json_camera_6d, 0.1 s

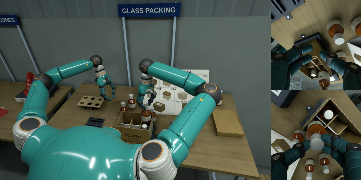R 59 80 960, 3 82 58, -85 33 -42, 18, tips 0 -18 145, 12 17 146, -12 18 147. L -149 45 1084, 32 89 32, 68 -45 58, 13, tips 0 15 145, 12 -14 147, -12 -14 147. Base. Camera 1681, -6 -82 -57
{"right": {"position": [0.059, 0.080, 0.960], "rotation": [0.529, 0.478, -0.701, -0.848, 0.325, -0.418], "gripper": 0.018, "thumb": [0.000, -0.018, 0.145], "index": [0.012, 0.017, 0.146], "middle": [-0.012, 0.018, 0.147]}, "left": {"position": [-0.149, 0.045, 1.084], "rotation": [-0.664, -0.031, 0.747, 0.677, -0.449, 0.583], "gripper": 0.013, "thumb": [0.000, 0.015, 0.145], "index": [0.012, -0.014, 0.147], "middle": [-0.012, -0.014, 0.147]}, "base": [0.000, 0.000, 0.000]}

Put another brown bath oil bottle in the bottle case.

{"right": {"position": [0.061, 0.100, 0.974], "rotation": [0.529, 0.481, -0.699, -0.848, 0.326, -0.418], "gripper": 0.003, "thumb": [0.000, 0.004, 0.135], "index": [0.012, 0.000, 0.139], "middle": [-0.012, -0.001, 0.139]}, "left": {"position": [-0.149, 0.045, 1.084], "rotation": [-0.664, -0.031, 0.747, 0.677, -0.449, 0.583], "gripper": 0.013, "thumb": [0.000, 0.016, 0.145], "index": [0.012, -0.015, 0.147], "middle": [-0.012, -0.014, 0.147]}, "base": [0.000, 0.000, 0.000]}
